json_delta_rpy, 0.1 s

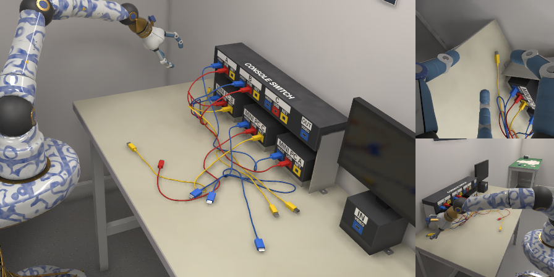R 679 336 151, 70 8 -71, 37 -89 26, 80, tips 0 -48 147, 42 24 147, -42 24 147. Base. Camera -82 -1261 909, 43 73 -53, 88 -47 7

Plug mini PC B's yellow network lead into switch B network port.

{"arm": {"position": {"x": -0.2, "y": 0.5, "z": -0.2}}, "base": {"forward": 13.3, "left": -11.2, "turn_left": 0.1}}
